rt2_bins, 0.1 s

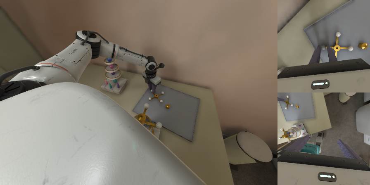R 325 -181 474, 0 0 -100, 0 -100 0, 128. L 550 326 31, 21 -2 -98, -11 -99 0, 27. Base. Head 45 49. Camera 126 55 562, 47 46 -75, 70 -71 0

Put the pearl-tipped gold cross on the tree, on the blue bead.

0 128 128 128 128 128 128 0 128 128 130 129 129 127 201 128 128 128 128 128
